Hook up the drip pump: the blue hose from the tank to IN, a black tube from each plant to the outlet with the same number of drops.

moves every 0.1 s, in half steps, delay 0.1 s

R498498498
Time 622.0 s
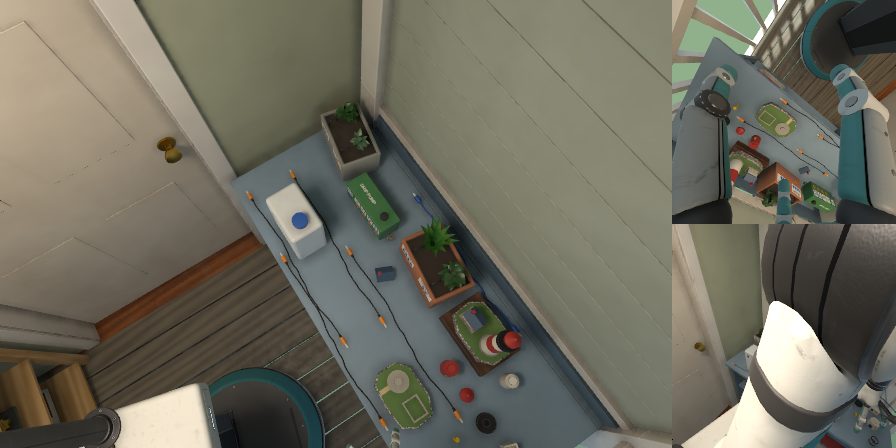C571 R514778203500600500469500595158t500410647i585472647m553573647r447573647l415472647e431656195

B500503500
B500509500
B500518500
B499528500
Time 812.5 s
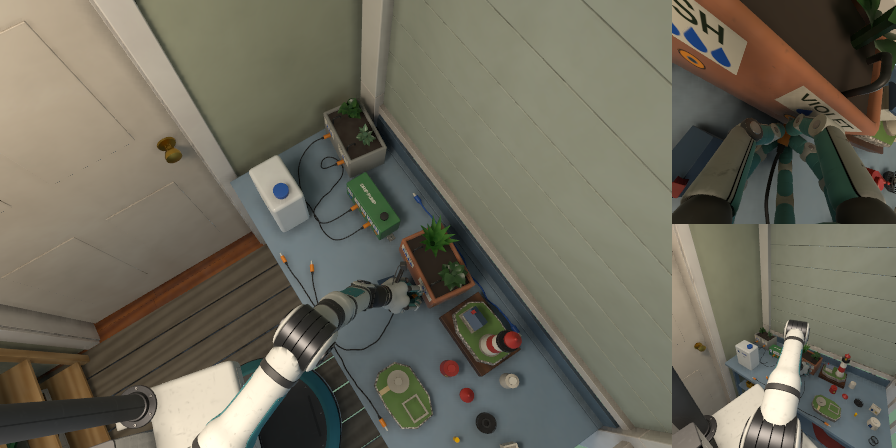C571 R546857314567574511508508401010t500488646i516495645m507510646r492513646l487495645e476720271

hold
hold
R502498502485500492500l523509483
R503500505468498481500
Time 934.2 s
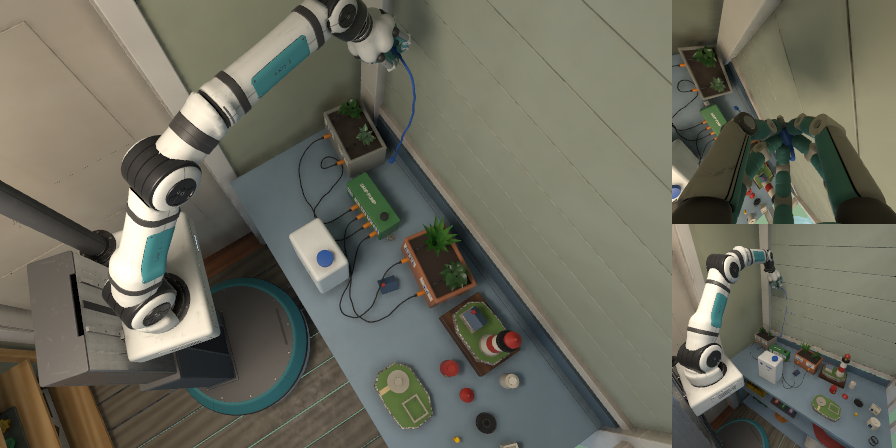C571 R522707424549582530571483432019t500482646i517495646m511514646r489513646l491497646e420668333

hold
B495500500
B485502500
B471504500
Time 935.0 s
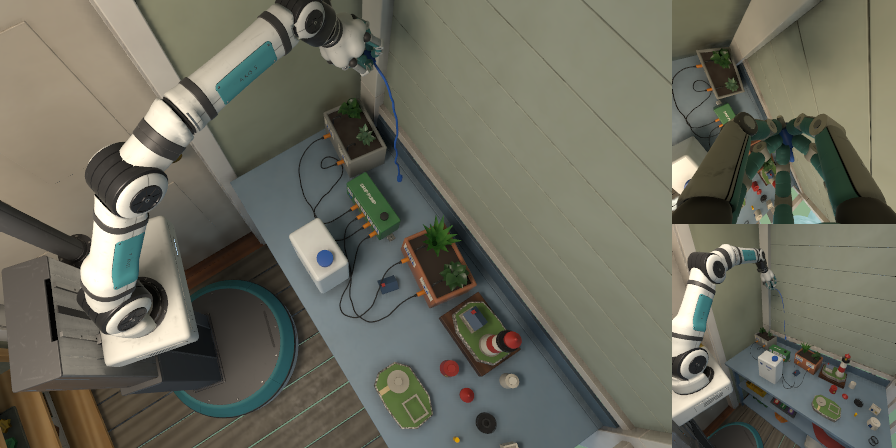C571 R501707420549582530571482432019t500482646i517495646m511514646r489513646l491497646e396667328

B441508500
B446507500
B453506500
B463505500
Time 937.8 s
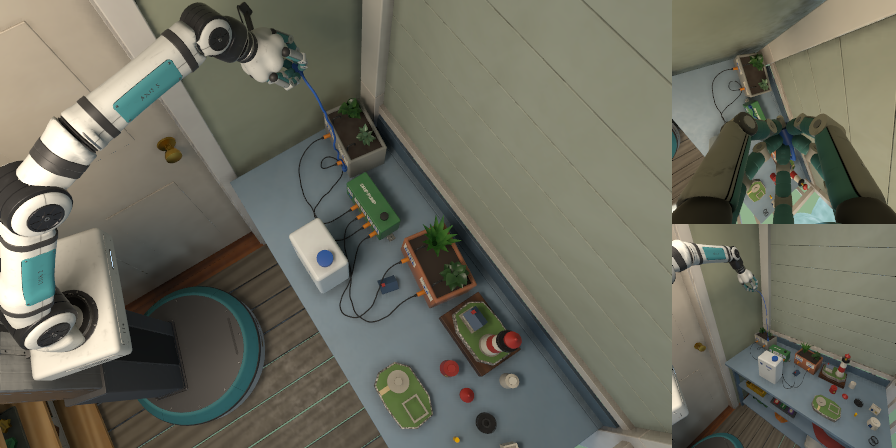C571 R468707414549582530571483432019t500482646i517495646m511514646r489513646l491497646e366668323

hold
hold
hold
hold
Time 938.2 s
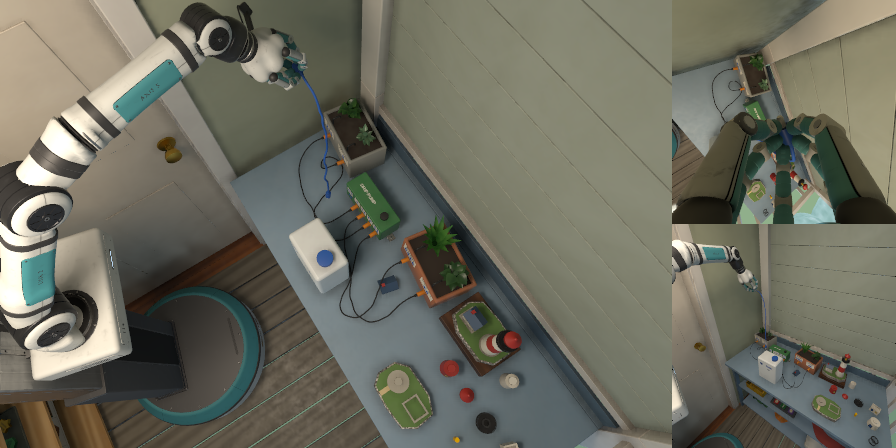C571 R468707414549582530571483432019t500482646i517495646m511514646r489513646l491497646e366668323

hold
hold
hold
hold
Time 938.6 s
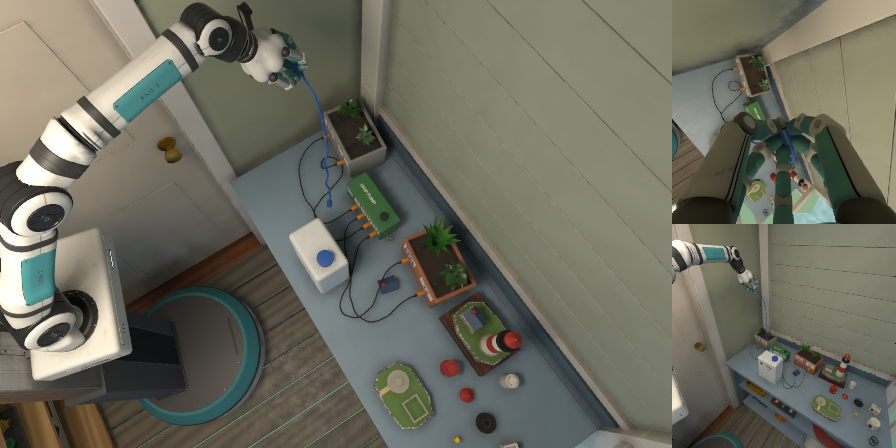C571 R468707414549582530571483432019t500482646i517495646m511514646r489513646l491497646e366668323

hold
hold
hold
hold
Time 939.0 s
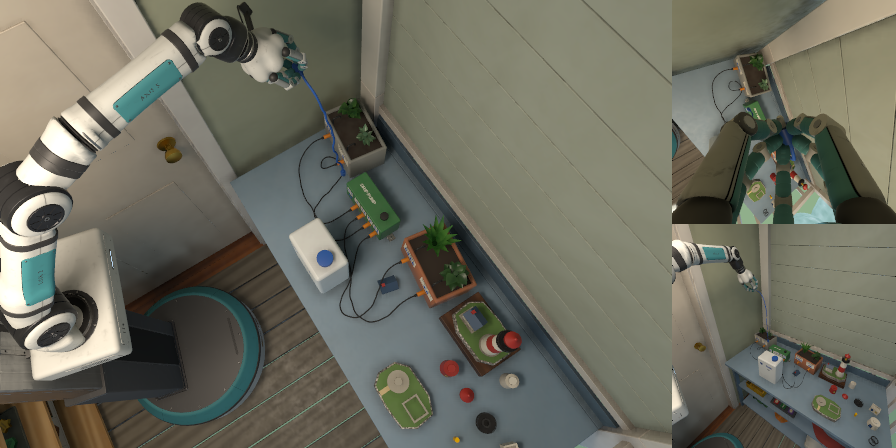C571 R468707414549582530571483432019t500482646i517495646m511514646r489513646l491497646e366668323

hold
hold
hold
hold
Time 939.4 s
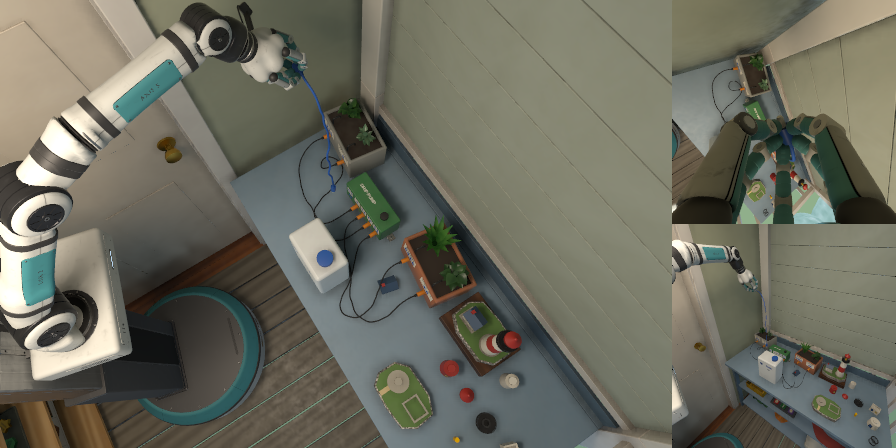C571 R468707414549582530571483432019t500482646i517495646m511514646r489513646l491497646e366668323

hold
hold
hold
hold
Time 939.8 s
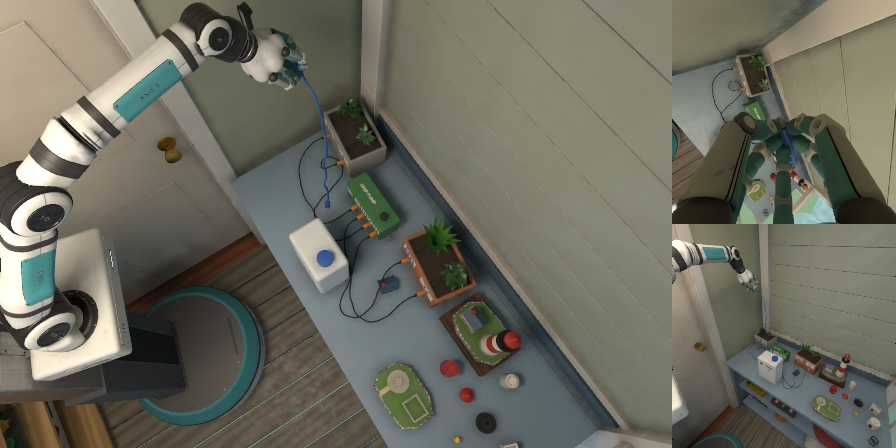C571 R468707414549582530571483432019t500482646i517495646m511514646r489513646l491497646e366668323

hold
hold
hold
hold
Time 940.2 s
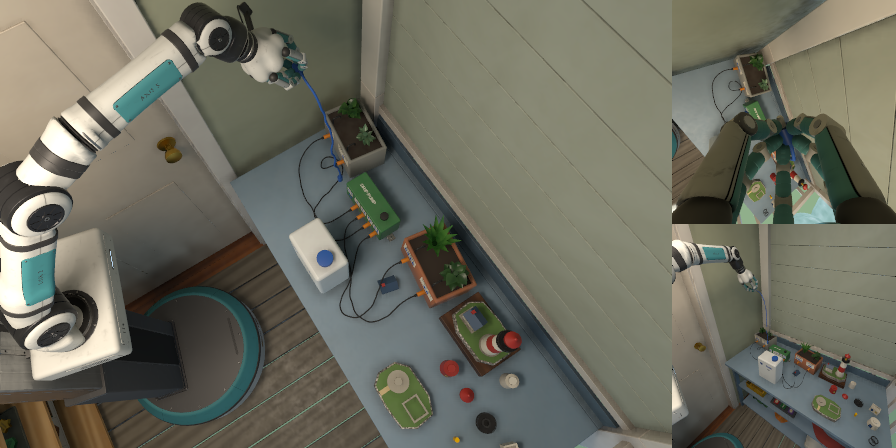C571 R468707414549582530571483432019t500482646i517495646m511514646r489513646l491497646e366668323

hold
hold
hold
hold
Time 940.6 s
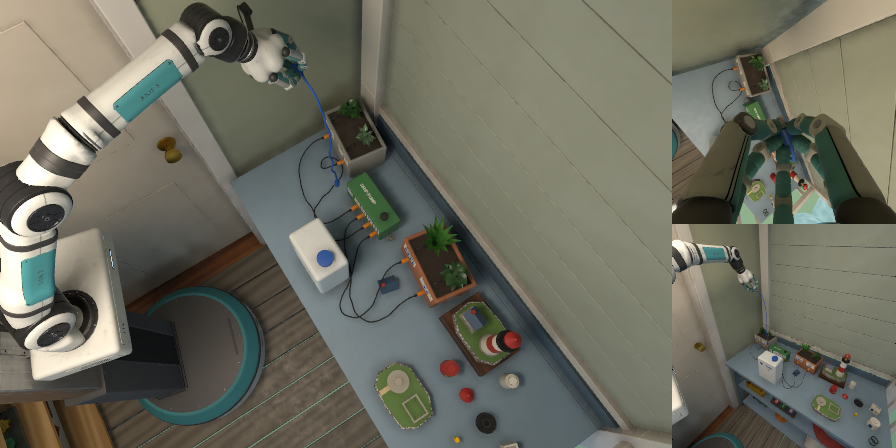C571 R468707414549582530571483432019t500482646i517495646m511514646r489513646l491497646e366668323

hold
hold
hold
hold
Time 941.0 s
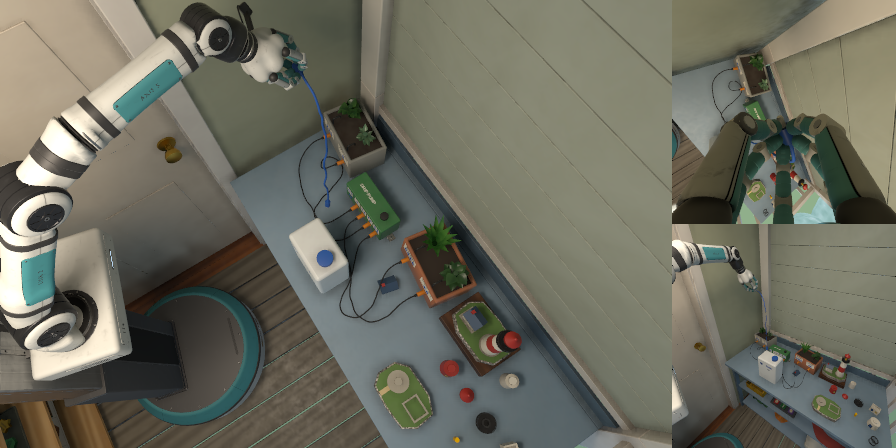C571 R468707414549582530571483432019t500482646i517495646m511514646r489513646l491497646e366668323

hold
hold
hold
hold
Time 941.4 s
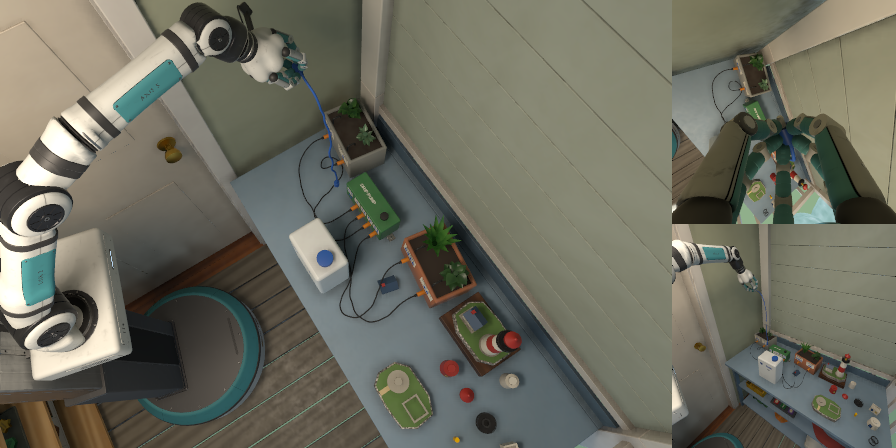C571 R468707414549582530571483432019t500482646i517495646m511514646r489513646l491497646e366668323

hold
hold
hold
hold
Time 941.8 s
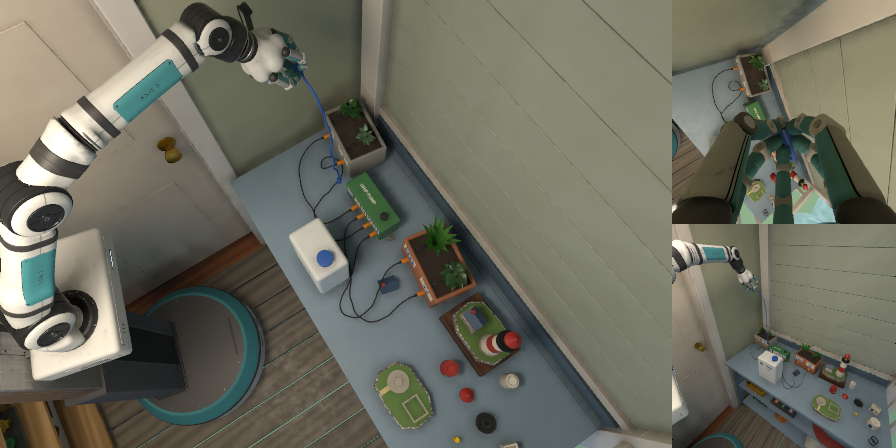C571 R468707414549582530571483432019t500482646i517495646m511514646r489513646l491497646e366668323

hold
hold
hold
hold
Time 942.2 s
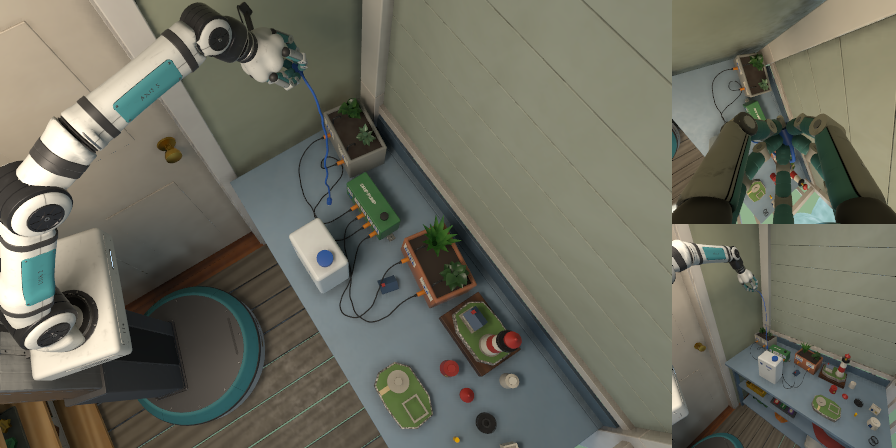C571 R468707414549582530571483432019t500482646i517495646m511514646r489513646l491497646e366668323

hold
hold
hold
hold
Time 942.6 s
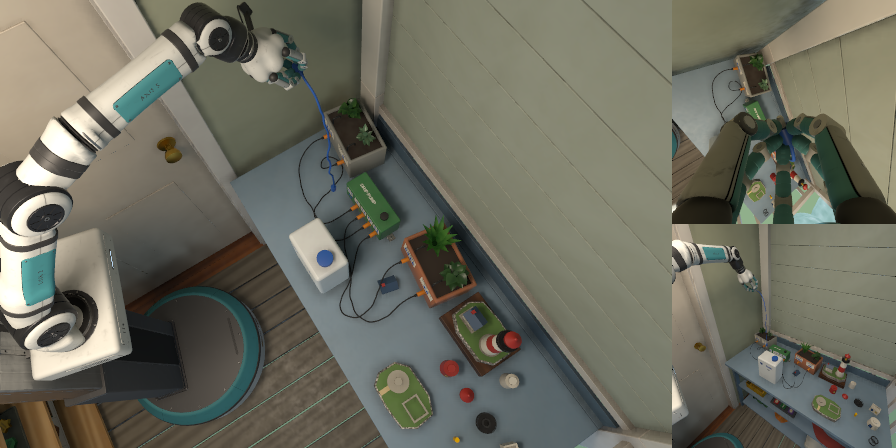C571 R468707414549582530571483432019t500482646i517495646m511514646r489513646l491497646e366668323

hold
hold
hold
hold
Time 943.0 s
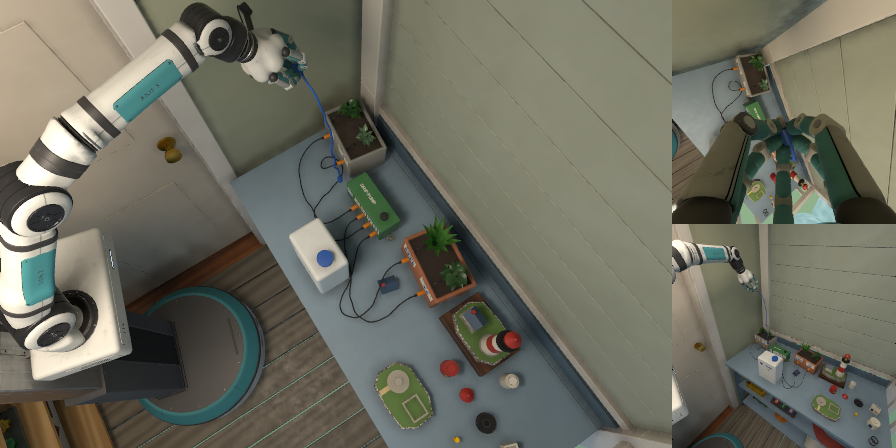C571 R468707414549582530571483432019t500482646i517495646m511514646r489513646l491497646e366668323

hold
hold
hold
hold
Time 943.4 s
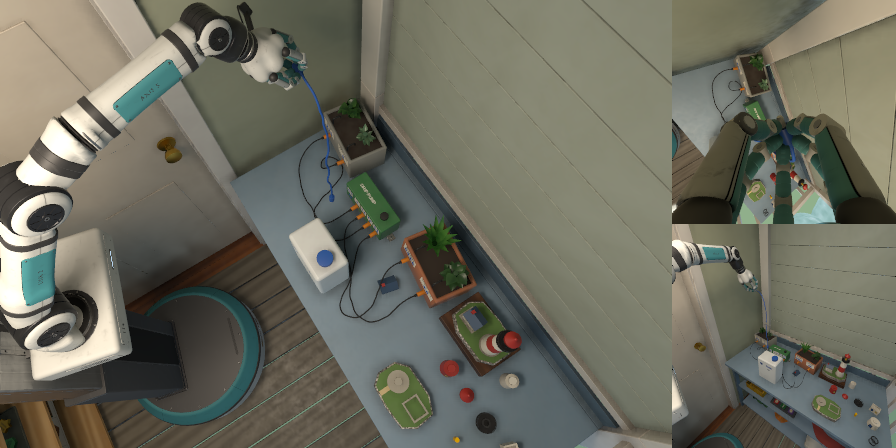C571 R468707414549582530571483432019t500482646i517495646m511514646r489513646l491497646e366668323

hold
hold
hold
hold
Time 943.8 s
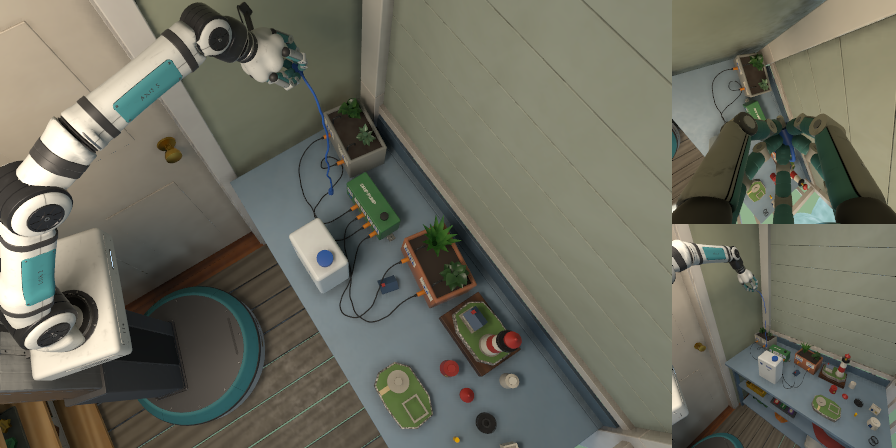C571 R468707414549582530571483432019t500482646i517495646m511514646r489513646l491497646e366668323

hold
R496498497502502500500
R494498499502504502500
R494496501504504503500
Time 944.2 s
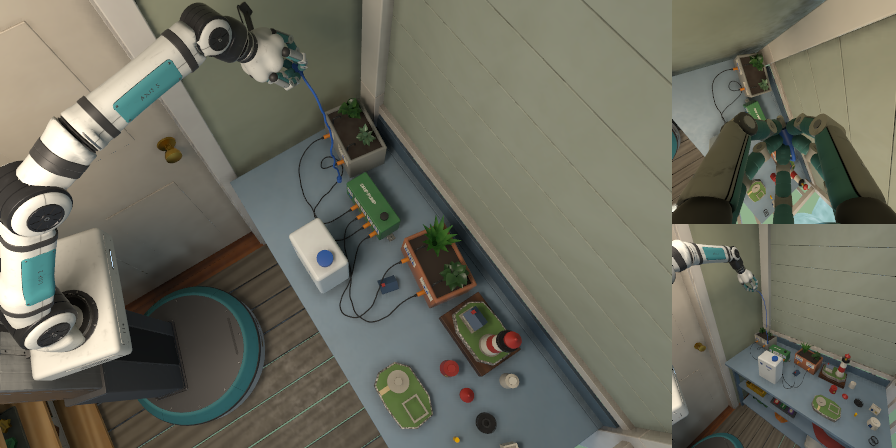C571 R468708414549582530571483432019t500482646i517495646m511514646r489513646l491497646e366668323

R494496501504506503500
R492498503505510505500
R487500506509512507500
R487500508511516510500
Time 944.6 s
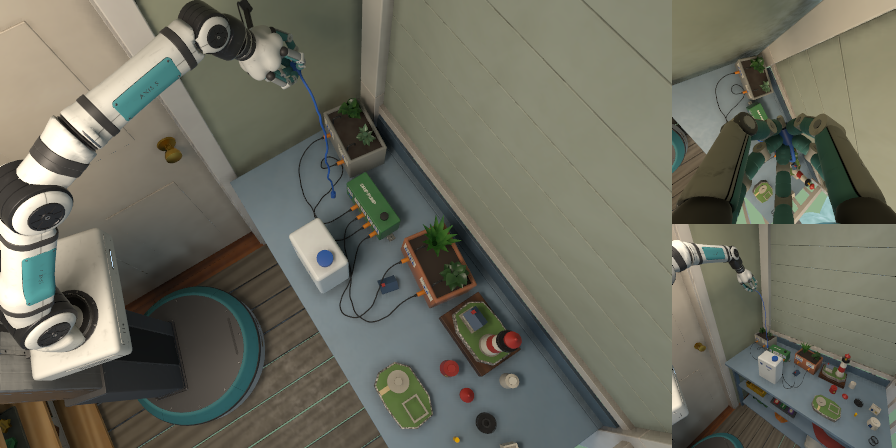C571 R466708416548582530567488427019t500482646i517495646m511514646r489513646l491497646e366668324

R484500510510518512500
R482502512512520512500
R480504513516524512500t499510495i488497495m489497496
R478506513518526515500t499510494i487497494m488496495r514488489l510503494
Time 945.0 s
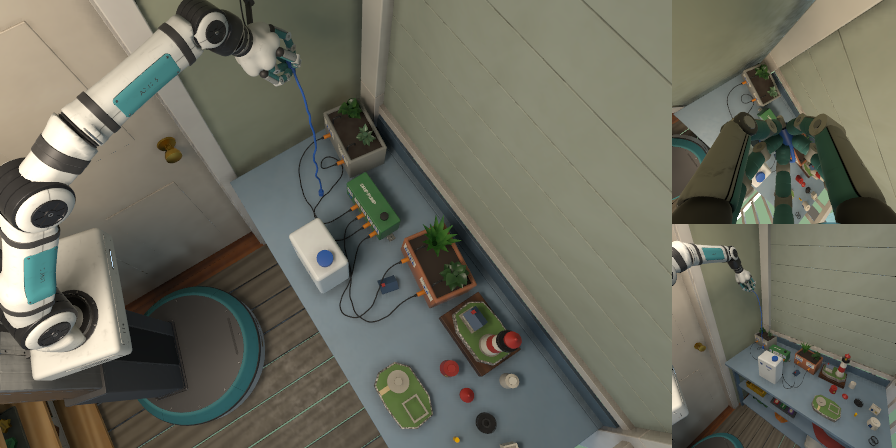C571 R463709419545584531556501417019t500482646i517495646m511514646r489513646l491497646e366669325

R476508513518526517500t499511494i486497494r514487489l511503494
R476510513518526517500t499511494r514488489
R478512513518528517500t499511494
R478514513516528516500t499510494i486497493m488495494
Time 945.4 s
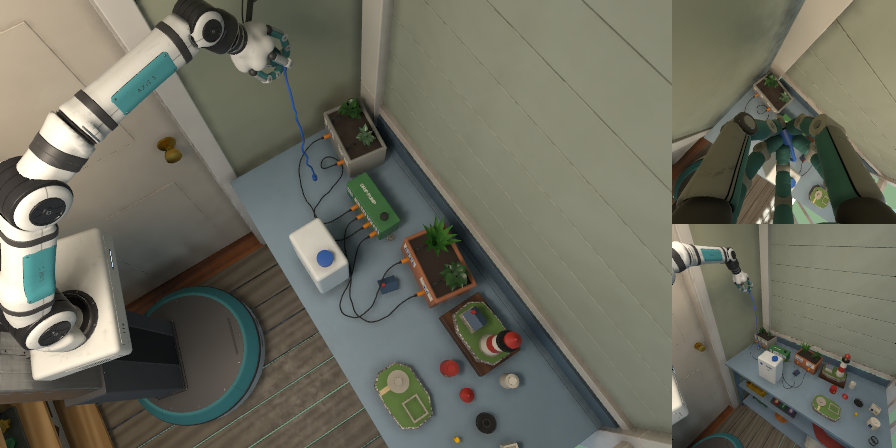C571 R458711423541584534537519409012t500485644i516494646m507513645r494510643l495497644e365669326

R476516513514528516500t500504498i492506495m496490494r503493496l508504494
R476520513514528518500i493506495
R476526513514528518500t500496504i504502504m503501503r496504505l497500504
R476534511512526518500t500498504i502501504m501502504r497502505l499501506
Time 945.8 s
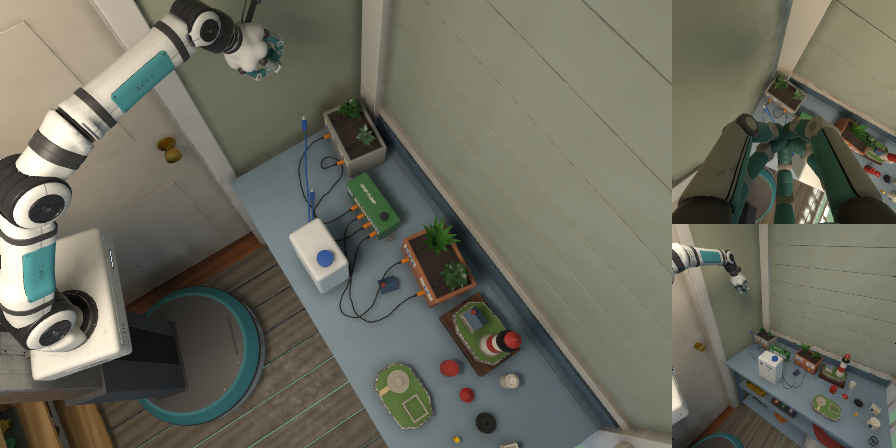C571 R453716427538586535513532406007t500487643i510495643m507508643r495509642l497498643e364669327

R476538511512526518500t500500502r498501503l501501505
R478540509512528518500t500505500i497502501m498498501r501497501
R479544503510526518500t500506500i495502500m497496500r503495500
R486530496506516511500i494502500m497496500
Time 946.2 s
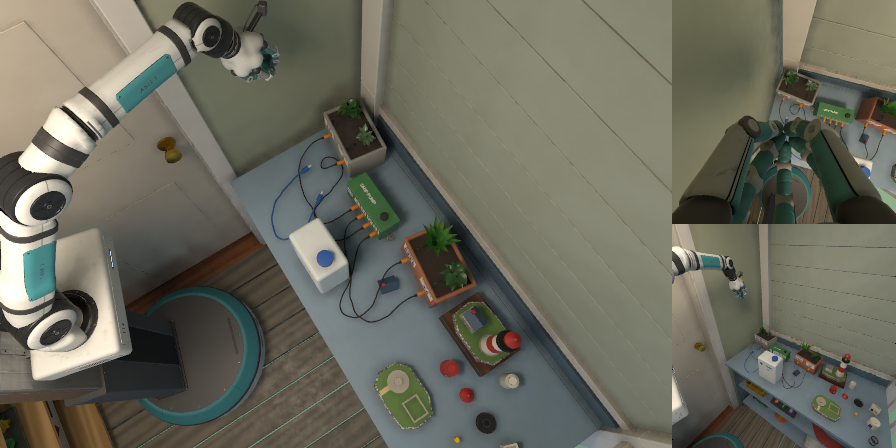C571 R449725430533588535488540409011t500486647i512496647m508510647r492512647l495498650e364670328

Rt500506499i493502501m497495500r504494499
Rt500508499i492503501m495494501r505492501
R499498496500500500500t500508498m495493501r506492500
R498498498t500506497i491503497m495492498r506491497l505501498
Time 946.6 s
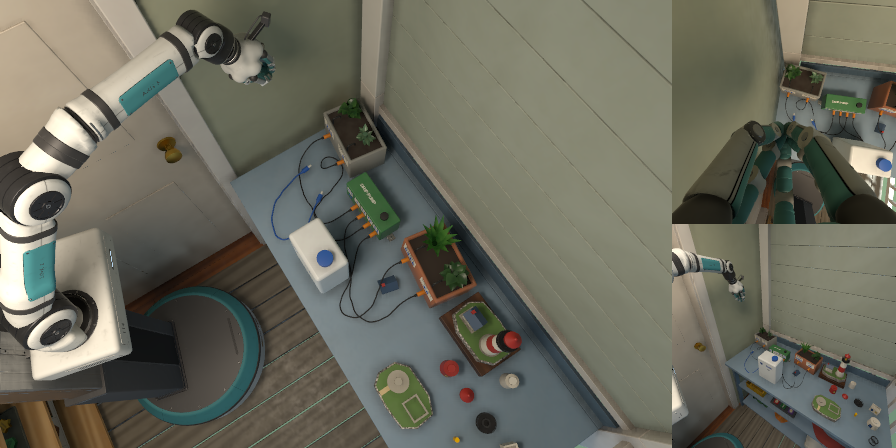C571 R448728429532588535483542411008t500488649i510497651m506509649r493511650l495499650e364670328

Rt500509495i488504494m493489494r508488492l508502496
Rr508488493
Rt500509496i490504495
R501512492498496500500t500505496i494503497m496494496r507491495l506502497
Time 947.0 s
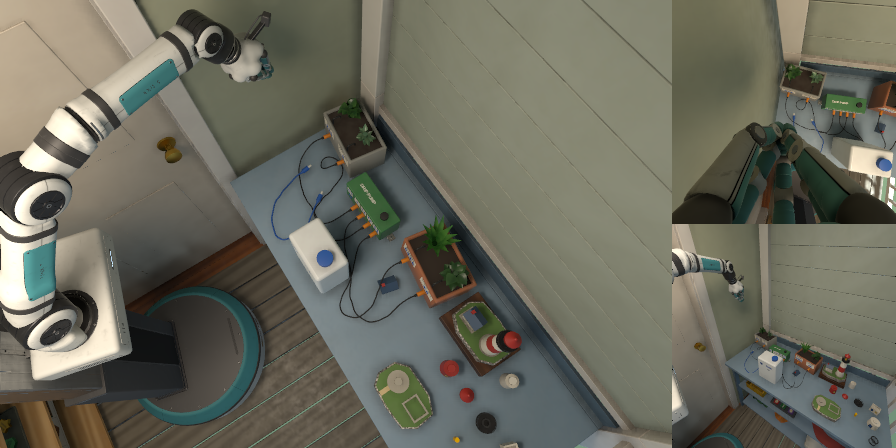C571 R448728430532588535483541411006t500488649i507497651m503507651r492510652l494499650e364670328

R508536487494490499500t500496498i505500499m505505500r500500496l495498500
R515564480488484500500t500485499i517496498m510514499r492511497l484495498
R520582475484480500500t500485498i520495496m511516497r491512495l480494497
R520596471484476500500t500489499i519495497r493510497l482495498
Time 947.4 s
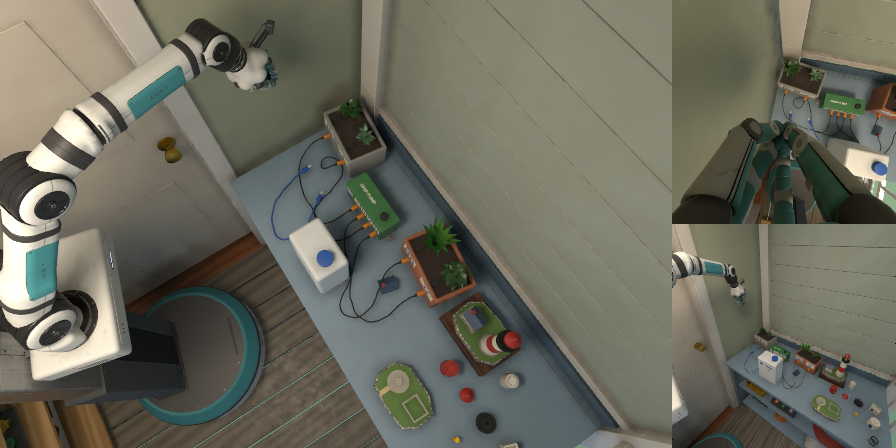C571 R450738427529591531491535407018t500480648i513496649m507512650r489513649l489496649e367673330

R521600469484474502500i510497498m505507497r496506498
R523602469486472502500m503502498
R523604469486472502500
R523606467488474500500
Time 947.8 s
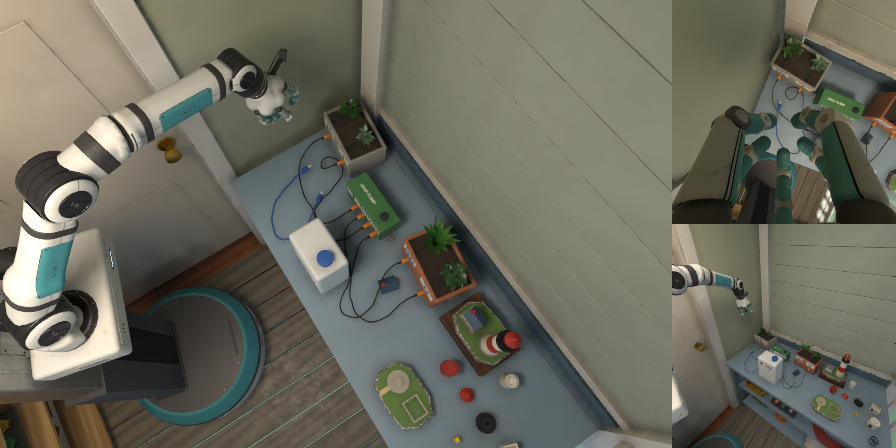C571 R455761421522594525510524403038t500472647i526492647m514522647r484521647l475492647e374679333

R523604469488474500500
R523604469490472503500t500501500m501500500r501500500
R523604469492472501500
R523604467492474501500
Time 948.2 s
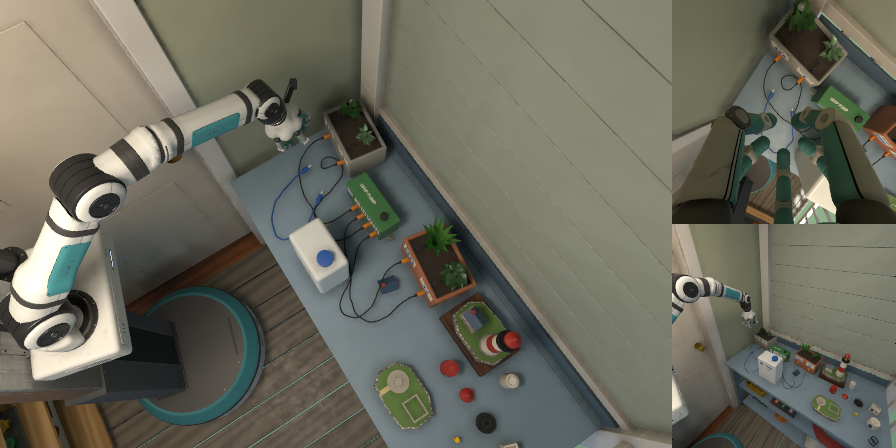C571 R460785414516597521530515406038t500473647i526492646m515522646r484522646l475492647e382689335

R523602469492474501500i499500500
R525604469494472501500
R523604469494472499500
R523604469496474499500
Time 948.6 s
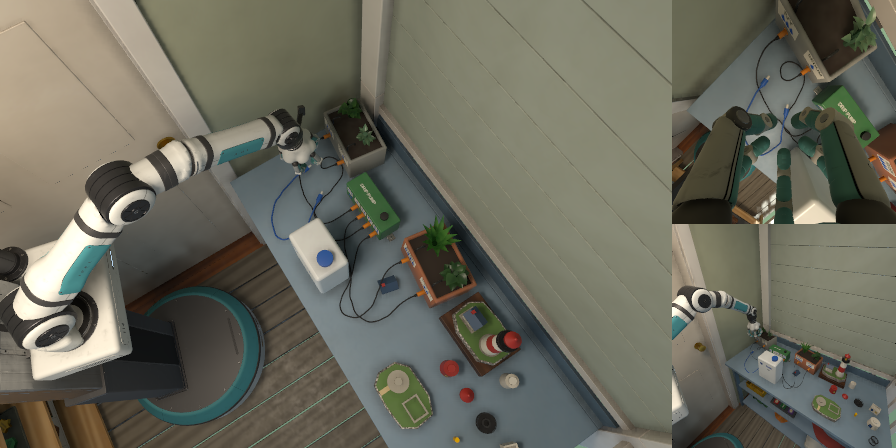C571 R466809408511598518549510413037t500473647i526492646m516522646r484522646l475492647e391703337

R523604469496474499500
R521602469496474497500
R520598471499474496500
R518590474501476496500
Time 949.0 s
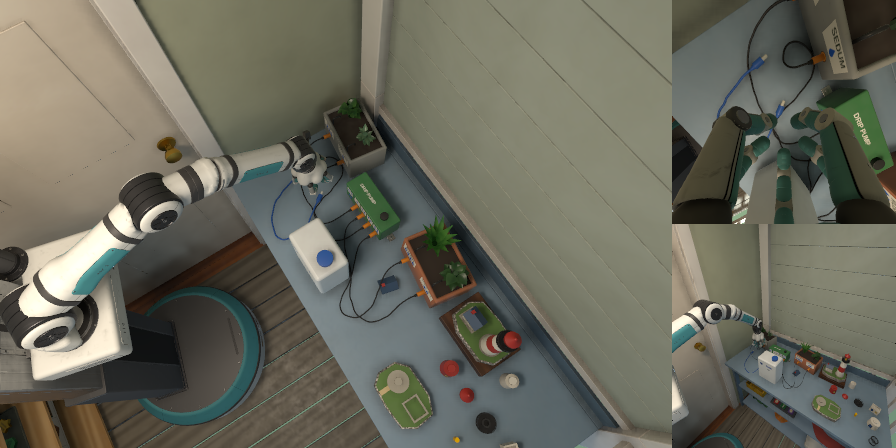C571 R471832402508598516565507425037t500473647i525492646m516522646r484522646l475492647e398719338

R513578480501480496500
R508562485500486498500
R503548492
R499530496500498498500
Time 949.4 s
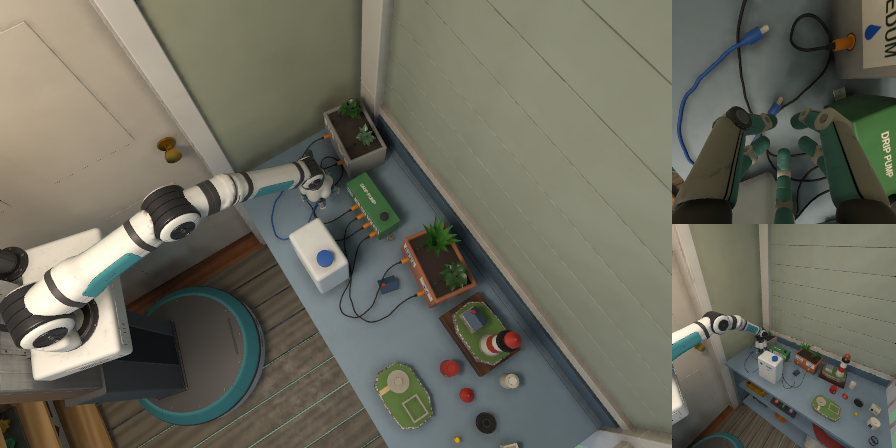C571 R474849398507598517575506434037t500473647i525492646m516522646r484522646l475492647e401731337

hold
R498498498500500500500
hold
hold
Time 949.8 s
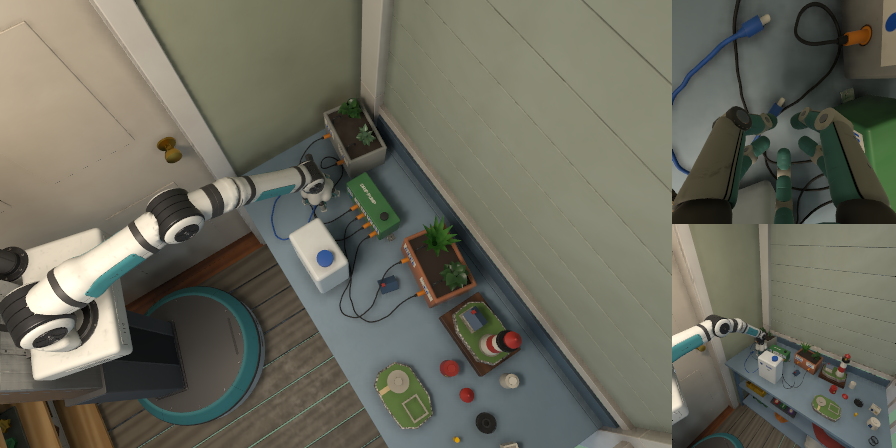C571 R474852398507598517575506434037t500473647i525492646m516522646r484522646l475492647e401732337

hold
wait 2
R498496500
hold
hold
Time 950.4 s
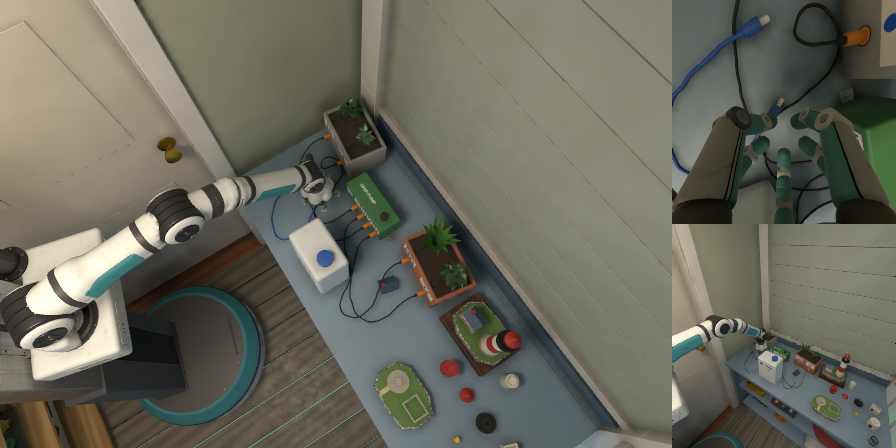C571 R474852399507598517575506434037t500473647i525492646m516522646r484522646l475492647e401732338

R496500497
R492510501500498500500
R485524506
R481534507500498500500
R483536508
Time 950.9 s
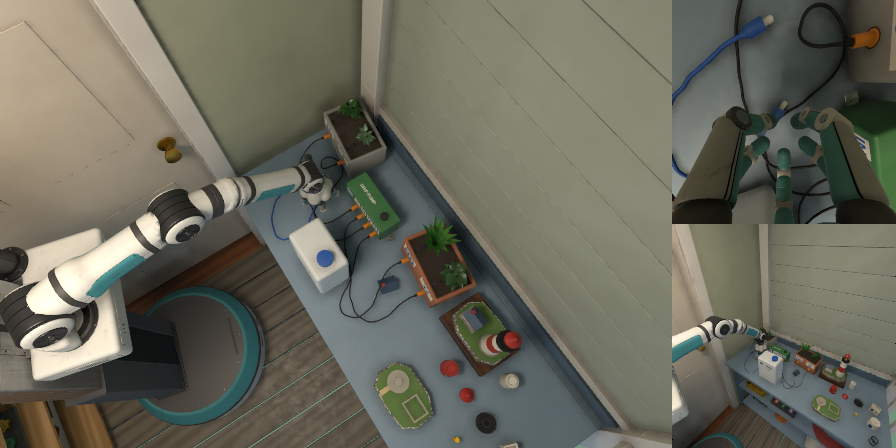C571 R472856400507598517576506435037t500473647i525492646m516522646r484522646l475492647e400736339

R490530503
R494526497t500502500i499500500m499499500r501499500l503501499
R498518498t500502499
R498512498t500503499i497501499m498497499r502497499l505501498
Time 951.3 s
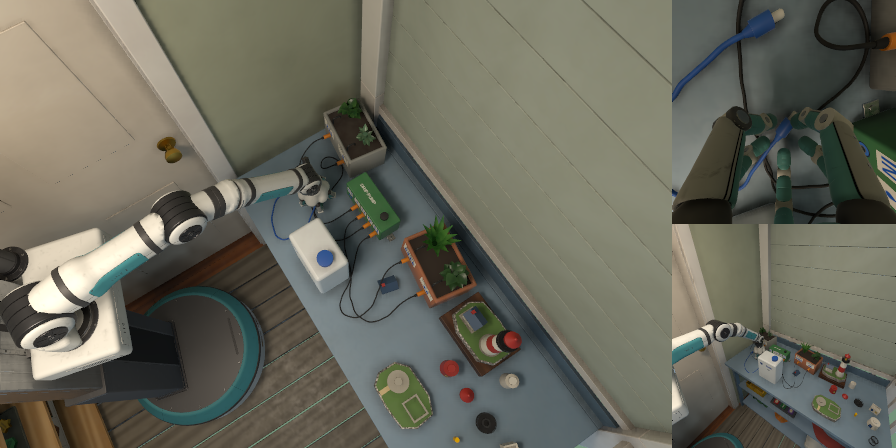C571 R470862401507598517576506435037t500473647i525492646m516522646r484521646l475492647e400740339

R498504498t500502500i498501500m499498500r501498500l501500500
Rt500501500i498501499m499498499r501498499l503500499
Rt500501499i498501499m499499499r501498499
Rt500502500i498501500m499499500r501499500l502501500
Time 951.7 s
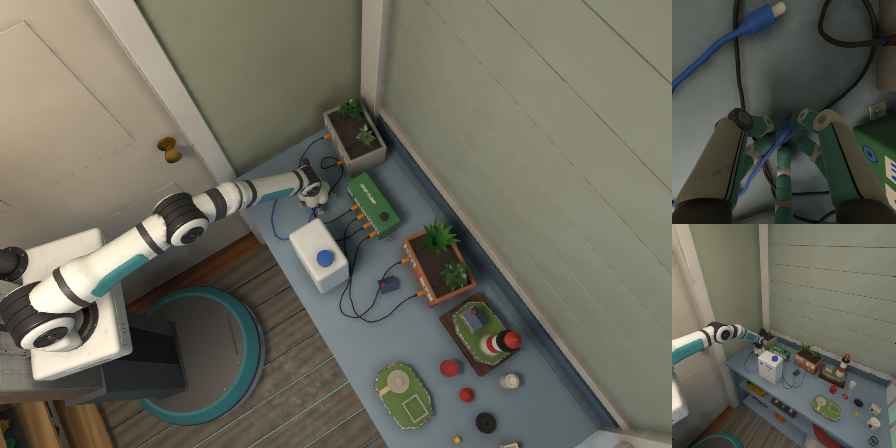C571 R470864401507598517576506435032t500476646i523493646m514519646r486519646l478493646e400742339

Rt500504501i497501501m498498501r502498501l503501501
Rt500503501
Rt500504501i501499501m498497501r502497501l503501501
Rt500501499i498500499m499499499r501499499l501501499
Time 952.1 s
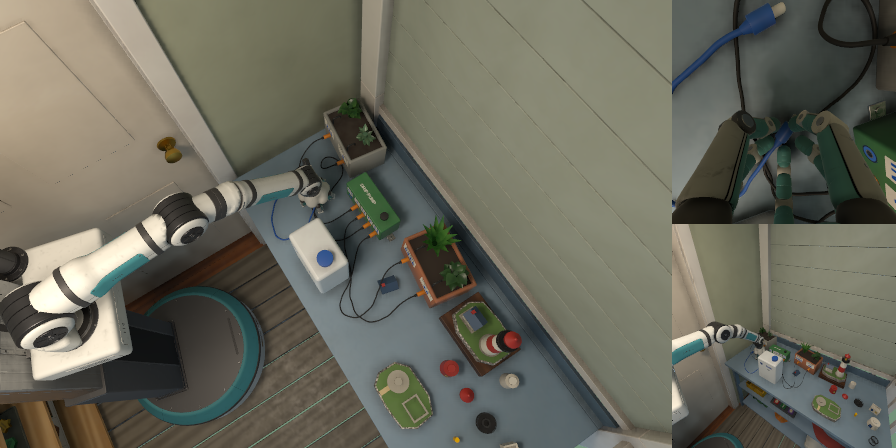C571 R470864401507598517576506435026t500480647i521493647m513518647r488517647l481494647e400742339

Rt500501498i497501498m499498498r501498498l502501498
Rt500503498i495502498m498497498r502497498l504501498
Rt500503500
hold
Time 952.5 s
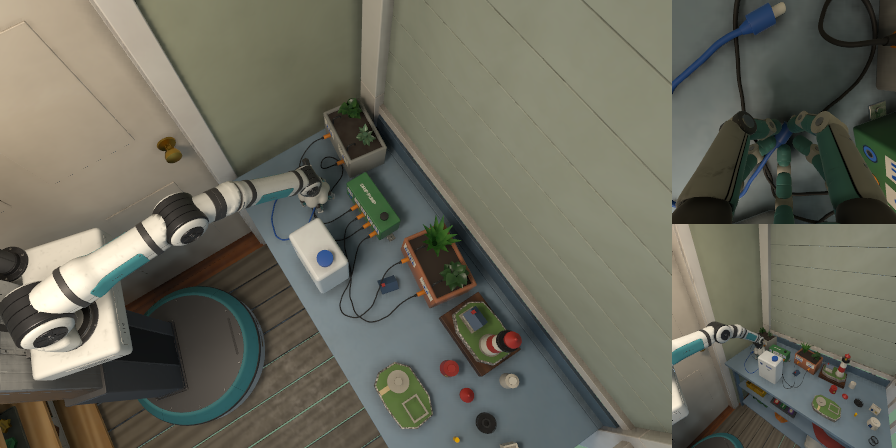C571 R470864401507598517576506435020t500482645i519494646m511515645r489515645l483495646e400742339

hold
hold
hold
R498498502
R497498508500502500500
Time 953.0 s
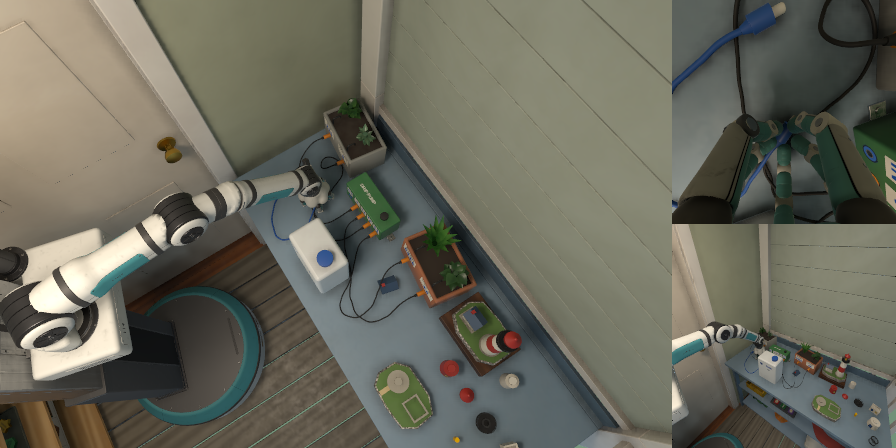C571 R470864401507598517576506435018t500484646i519494646m510514645r490515645l484494646e400743339

R493498517500504500500
R493498523500504500500
R492498527500506500500
R492498527500506500500
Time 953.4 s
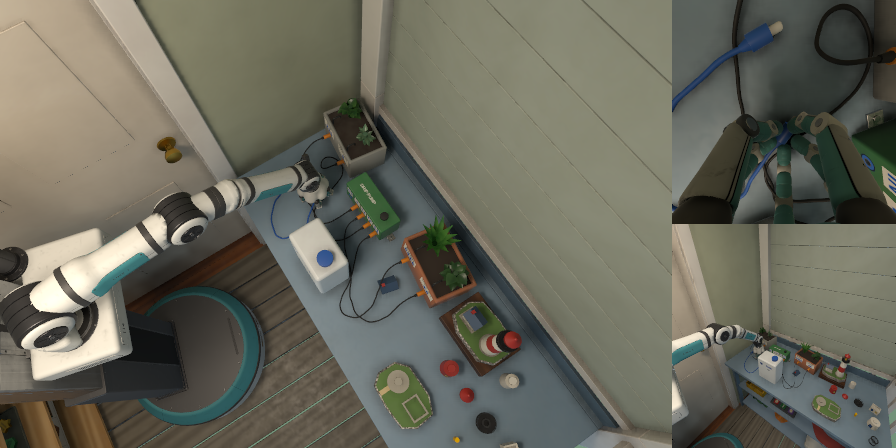C571 R469864406507598516574506433018t500484646i519494646m510514645r489515645l484495646e398746341

R492496525502506498500
R491498521
R495498509500502500500t500497500i499500500m502502501r499501500l499500500
Rt500493501i504498501m504506502r497504501l494498501
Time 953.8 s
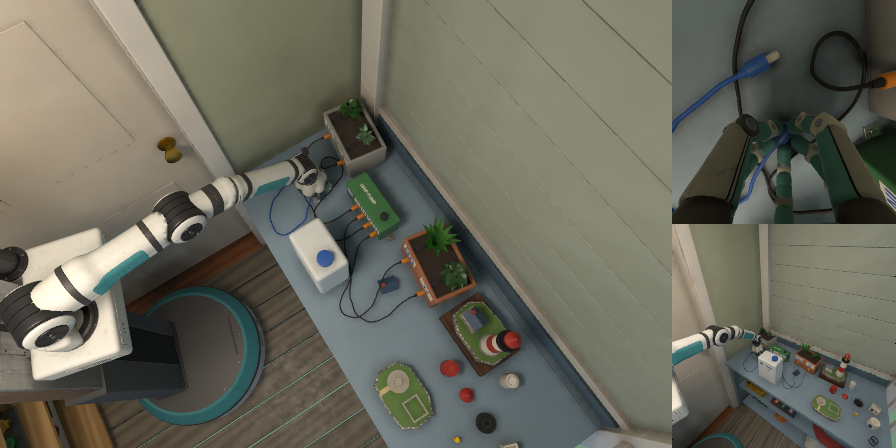C571 R468864411508598516572506431019t500483646i519494646m510514645r489515646l484495646e396749343

Rt500490501i507498501m505508502r495507501l491497501
R498498498i507498501m505507501
Rt500495500
hold
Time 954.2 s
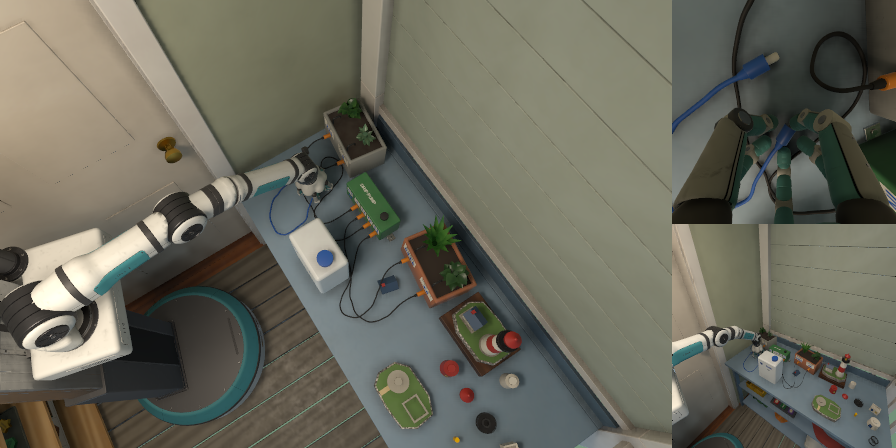C571 R468864411508598516572506430036t500474647i525492647m515521646r485521646l476492647e396750343

hold
Rl499500500
hold
hold
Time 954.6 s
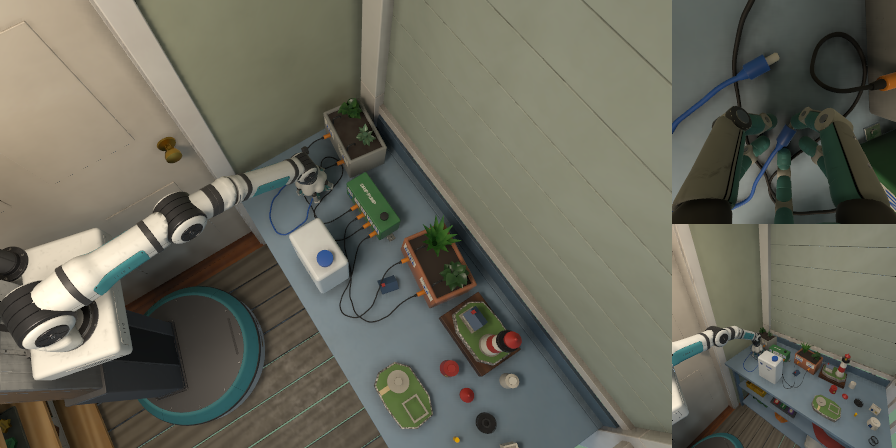C571 R468864411508598516572506430038t500473647i526492647m516522646r484522647l474492647e396750343

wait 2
R501496492500490500500
R504494486500482500500
R502498488502488500500
R499502496
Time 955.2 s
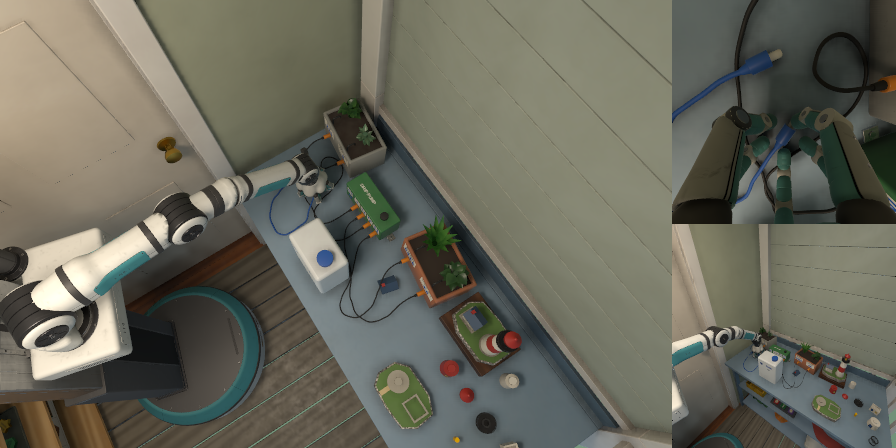C571 R468864410507598517576506435038t500473647i526492647m516522646r484522647l474492647e397750342

R496504497
R496504497
R497504495
R499502496
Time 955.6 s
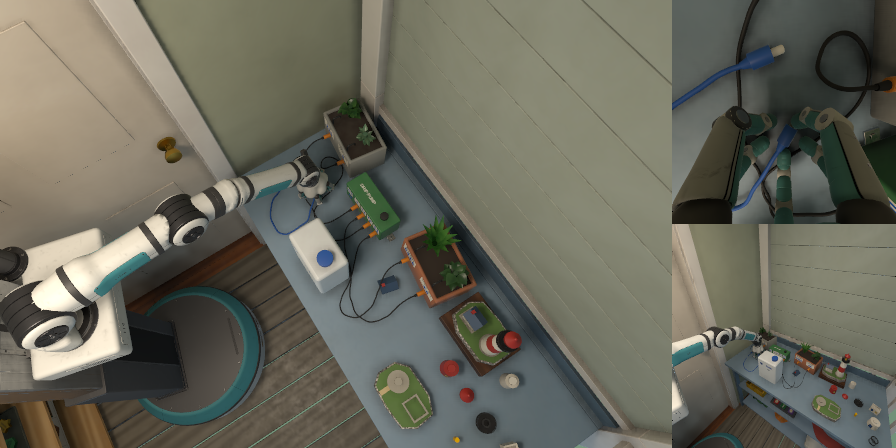C571 R468865410507598518577506437038t500473647i526492647m516522646r484522646l475492647e397751342

hold
hold
Ri499500499
hold
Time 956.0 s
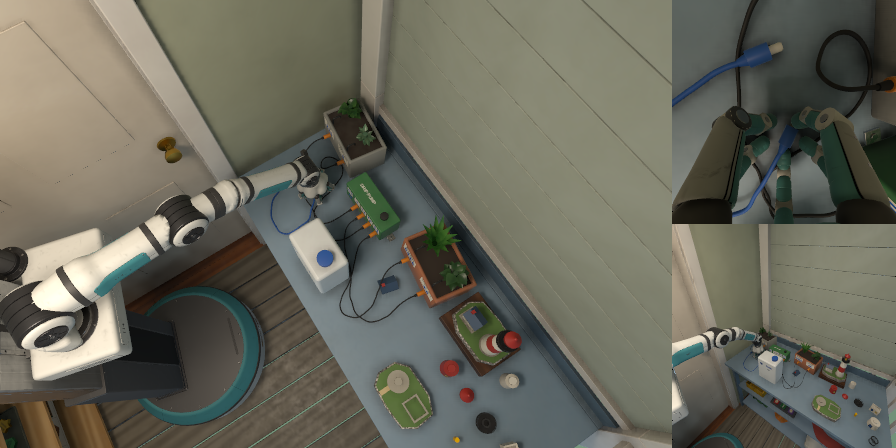C571 R468865410507598518577506437038t500473647i526492647m516522646r484521646l475492646e397751342

hold
Ri499500500
Rt500502500m499499500r501499500l501501500
Rt500505500i496501500m497496500r503497500l504502500
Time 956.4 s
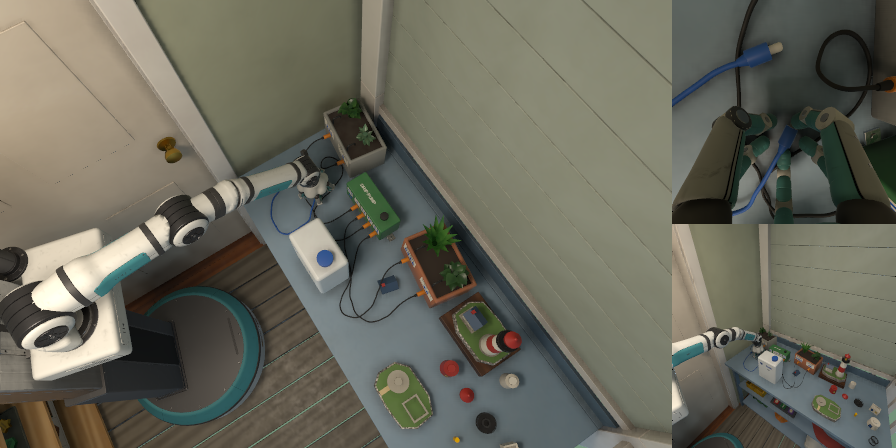C571 R468865410507598518577506437038t500473647i526492646m516522646r484521646l475492646e397751342

hold
Rt500505500i495502500m497496500r502497500l504502500
Rt500505500i495502500m497496500r502496500l504501500
Rt500505500i501500500m497496500r502496500l504501500
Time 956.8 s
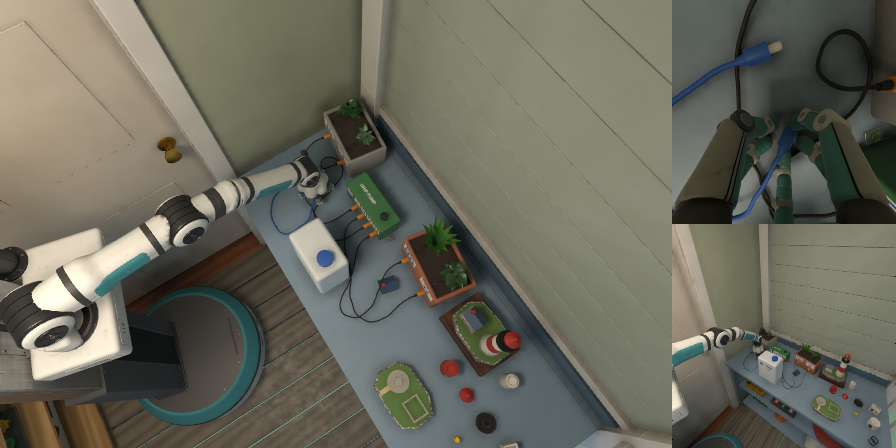C571 R469865410507598518577506437028t500479647i523492647m513518647r487519646l479493646e397751342

Rt500505500i501500500m497496500r500501500l504501500
Rt500505500m497496500r500501500l505501500
R496500497t500505500m497496500l505502500
Rt500505500m500500499l505502500
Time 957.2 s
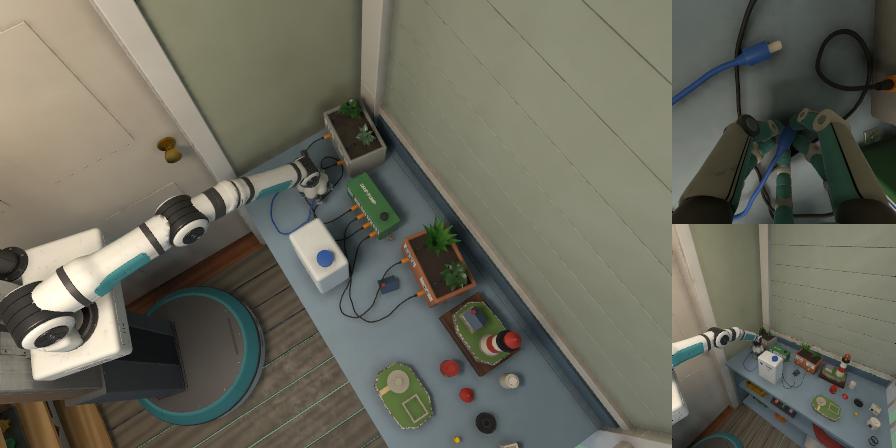C571 R469865409507598518577506437021t500485647i524492647m511515647r487518646l483494647e397751342

Rt500505500m500500499l500500499
Rt500502499i496501499m497495498r502498499l503501498
Rt500501498i496501498m496494497l504501497
Rl504502498
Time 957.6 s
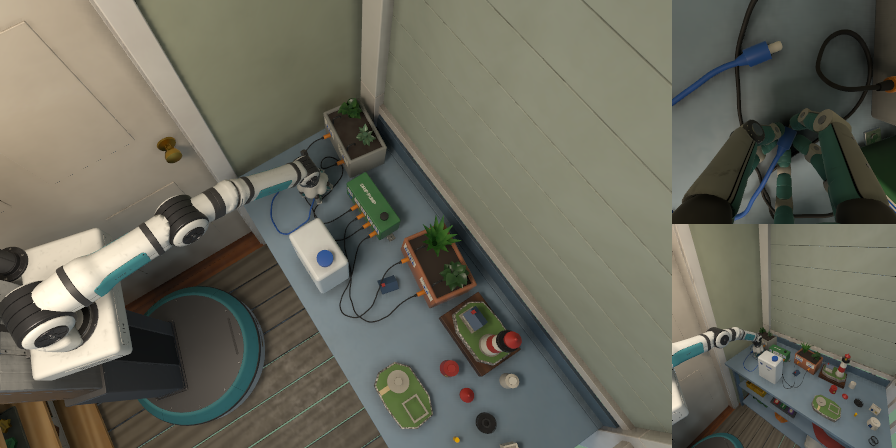C571 R468865410507598518577506437019t500488647i524492647m511515647r487518646l485495646e397751342

Rm497495498r502497499l503502499
Ri498501500l502502499
hold
Ri499501500m498496498r501498499
